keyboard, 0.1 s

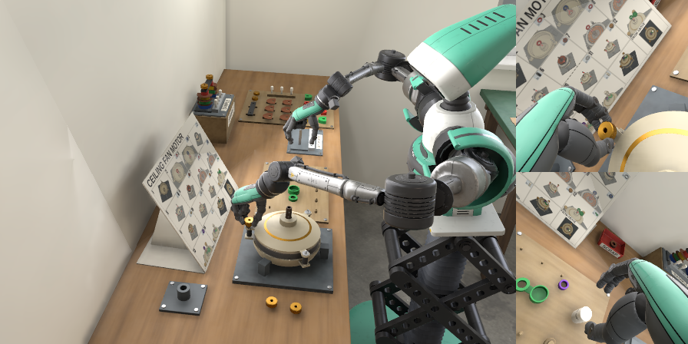R 166 776 1482, 0 100 -1, -100 0 10, 51, tips 15 14 124, 23 80 125, 6 80 125, -10 40 66, -22 39 60. L 2 824 1103, -1 100 -2, 84 0 -54, 17, tips 14 -31 124, 25 -64 126, 6 -61 125, -10 -42 57, -22 -42 52. Base. Camera 926, 2 52 85, 100 -3 0

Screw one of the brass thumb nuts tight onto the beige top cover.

R> x1 L> e8 x15
